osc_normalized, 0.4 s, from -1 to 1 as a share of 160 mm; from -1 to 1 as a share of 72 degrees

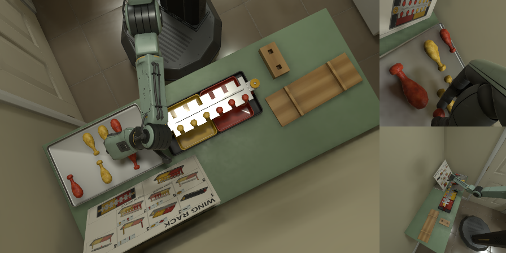R 628 284 884, -20 -34 -92, 88 -47 -2, 4, tips 19 39 148, 22 72 150, 8 53 81, -13 49 72. Base. Camera 564 535 2028, -9 -8 -99, -56 83 -1

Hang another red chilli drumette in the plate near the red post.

[-0.004, -0.001, 0.125, -0.003, 0.005, 0.000, 1.00, 0.005, 0.012, -0.004, -0.002, -0.010, -0.001, 0.000, 0.001, -0.018, 0.000, 0.005, -0.018, 0.000, 0.000, 0.000]
